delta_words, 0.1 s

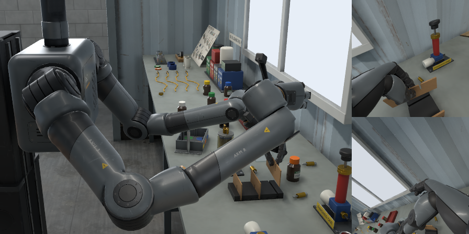R 261 289 1050, -13 22 97, 99 7 12, 96, tips 17 -13 122, 29 106 123, 6 107 125, -18 107 121. L 316 583 1242, 3 96 -29, -99 0 -11, 0, tips 16 -39 123, 24 -53 125, 6 -54 123, -13 -40 60. Base. Camera 692, 0 33 94, 100 0 0

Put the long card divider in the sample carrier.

R right 0 L left 10 up 53 away 18 cw 2t502486495i499509496m500504498r500499498 B500500500
